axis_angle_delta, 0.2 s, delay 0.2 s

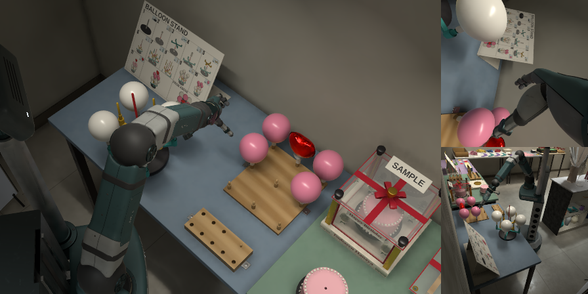R 464 504 261, 57 0 -82, 0 100 0, 96, tips 15 -12 123, 21 106 124, 4 106 125. Base. Camera 243 -533 1597, 11 57 -82, 98 -18 1

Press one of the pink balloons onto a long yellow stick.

position: 7.3 -3.6 -5.1; rotation: 0.02 -0.07 -1.00 6.6; thumb: -0.1 0.0 0.0; index: 0.0 0.1 0.0; middle: 0.0 0.0 0.0
base: 0.0 0.0 0.0
